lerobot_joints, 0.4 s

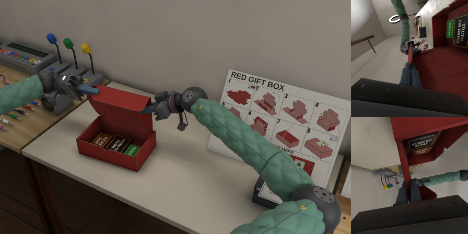R joints 71 48 -71 94 -59 42 -50, 890 -122 161, 25 87 -42, -96 27 -1, 8. L joints 74 33 -77 70 -13 69 -27, 914 46 203, -25 -97 1, 41 -12 -90, 2. Torso joints 592. Base. Camera -173 -366 948, 79 10 -60, 12 -99 -1
{"right_j1.pos": 70.5, "right_j2.pos": 47.9, "right_j3.pos": -71.3, "right_j4.pos": 94.0, "right_j5.pos": -58.8, "right_j6.pos": 41.6, "right_j7.pos": -50.5, "right_grip.pos": 7, "left_j1.pos": 74.4, "left_j2.pos": 33.2, "left_j3.pos": -76.8, "left_j4.pos": 70.2, "left_j5.pos": -13.1, "left_j6.pos": 69.0, "left_j7.pos": -26.6, "left_grip.pos": 2, "t1.pos": 592.2, "forward.pos": 0.0, "left.pos": 0.0, "turn_left.pos": 0.0}

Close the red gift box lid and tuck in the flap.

{"right_j1.pos": 70.3, "right_j2.pos": 47.8, "right_j3.pos": -71.2, "right_j4.pos": 94.1, "right_j5.pos": -58.6, "right_j6.pos": 41.1, "right_j7.pos": -50.2, "right_grip.pos": 0, "left_j1.pos": 71.8, "left_j2.pos": 32.1, "left_j3.pos": -73.0, "left_j4.pos": 69.4, "left_j5.pos": -16.1, "left_j6.pos": 69.7, "left_j7.pos": -44.5, "left_grip.pos": 13, "t1.pos": 592.7, "forward.pos": -0.1, "left.pos": 0.0, "turn_left.pos": 0.0}
